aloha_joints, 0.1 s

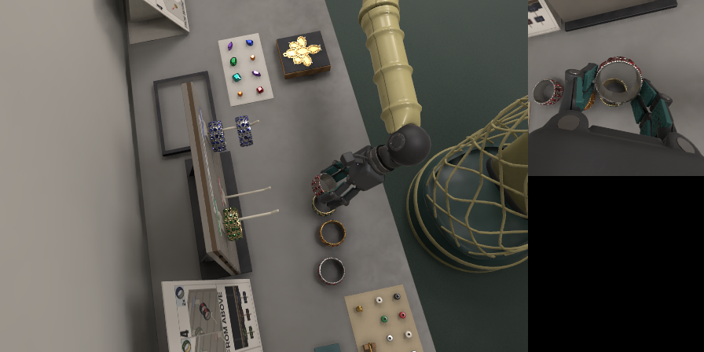R joints 62 45 99 117 27 84 113, 754 -147 93, 63 -12 -77, -53 -79 -30, 68. Torso joints 780. Base. Camera 994 88 1063, -10 -32 -94, -91 41 -4
[1.076, 0.779, 1.726, 2.042, 0.480, 1.466, 1.970, 0.60, 0.780, 0.000, 0.000, 0.000]

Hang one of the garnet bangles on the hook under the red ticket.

[1.067, 0.788, 1.694, 2.035, 0.284, 1.427, 2.003, 0.55, 0.780, 0.000, 0.000, 0.001]
